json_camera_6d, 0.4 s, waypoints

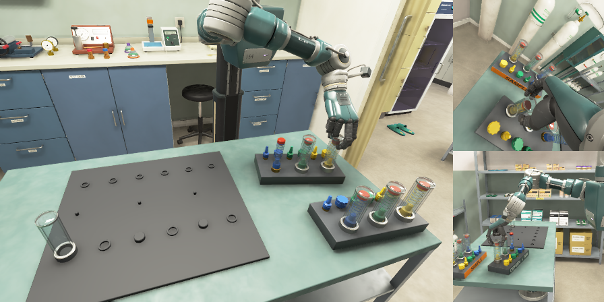R 321 -33 698, -4 82 57, 16 57 -81, 42, tips 15 18 125, 24 76 125, 7 76 126, -10 41 65, -22 39 59. Base. Camera 501, 4 -82 -57
{"arm": {"position": [0.321, -0.033, 0.698], "rotation": [0.986, -0.059, 0.159, 0.164, 0.568, -0.807], "gripper": 0.042, "thumb": [0.015, 0.018, 0.125], "index": [0.024, 0.076, 0.125], "middle": [0.007, 0.076, 0.126], "ring": [-0.010, 0.041, 0.065], "little": [-0.022, 0.039, 0.059]}, "base": [0.000, 0.000, 0.000]}

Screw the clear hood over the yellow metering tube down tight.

{"arm": {"position": [0.320, -0.033, 0.698], "rotation": [0.574, -0.447, 0.686, 0.818, 0.353, -0.454], "gripper": 0.043, "thumb": [0.015, 0.018, 0.125], "index": [0.024, 0.076, 0.126], "middle": [0.007, 0.076, 0.126], "ring": [-0.010, 0.040, 0.066], "little": [-0.021, 0.039, 0.060]}, "base": [0.000, 0.000, 0.000]}
